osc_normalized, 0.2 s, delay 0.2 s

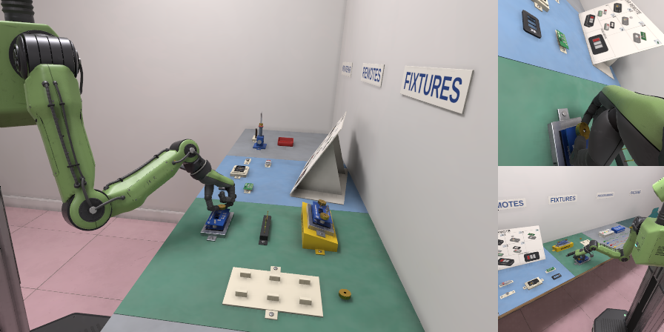R 460 -290 27, -1 -27 -96, 100 -6 0, 8, tips 17 30 106, 18 62 107, 6 44 69, -10 40 61. Base. Camera -70 -1036 475, 61 73 -31, 77 -63 4

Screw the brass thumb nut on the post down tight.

[-0.005, 0.007, -0.003, 0.096, -0.020, -0.167, 1.00, 0.003, 0.005, -0.008, 0.000, 0.000, 0.000, 0.000, 0.000, -0.015, 0.000, 0.003, -0.010, 0.000, 0.000, 0.000]
